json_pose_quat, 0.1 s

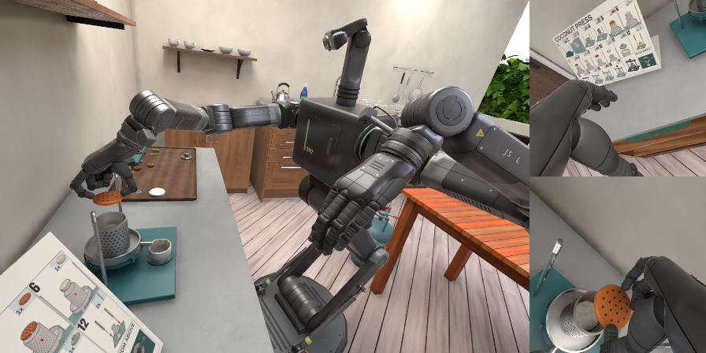R 682 -9 201, 0 0 -100, 100 -8 0, 32, tips 16 15 109, 16 79 109, 6 44 69, -10 41 61, -21 38 55. L 345 368 294, 0 0 -100, -100 1 0, 96, tips 15 12 123, 21 -106 124, 4 -106 125, -13 -107 122, -28 -104 102. Base. Camera 657 587 535, -50 -76 -42, -86 49 13
{"right": {"position": [0.682, -0.009, 0.201], "rotation": [0.002, 0.735, 0.678, 0.001], "gripper": 0.032, "thumb": [0.016, 0.015, 0.109], "index": [0.016, 0.079, 0.109], "middle": [0.006, 0.044, 0.069], "ring": [-0.010, 0.041, 0.061], "little": [-0.021, 0.038, 0.055]}, "left": {"position": [0.345, 0.368, 0.294], "rotation": [0.001, 0.704, -0.710, -0.001], "gripper": 0.096, "thumb": [0.015, 0.012, 0.123], "index": [0.021, -0.106, 0.124], "middle": [0.004, -0.106, 0.125], "ring": [-0.013, -0.107, 0.122], "little": [-0.028, -0.104, 0.102]}, "base": [0.000, 0.000, 0.000]}

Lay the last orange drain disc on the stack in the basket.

{"right": {"position": [0.685, -0.005, 0.170], "rotation": [0.002, 0.735, 0.678, 0.004], "gripper": 0.017, "thumb": [0.016, 0.021, 0.108], "index": [0.017, 0.073, 0.108], "little": [-0.020, 0.038, 0.055]}, "left": {"position": [0.344, 0.367, 0.294]}}
